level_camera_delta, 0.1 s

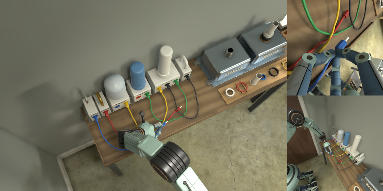R 70 1351 353, 61 70 37, 75 -36 -55, 0, tips 0 -7 146, 7 4 145, -7 6 147. Base. Camera 1414, 0 93 36, 100 1 0

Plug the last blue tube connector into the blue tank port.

R490497498500488500499t500504498i497498498m506494496 B500500500
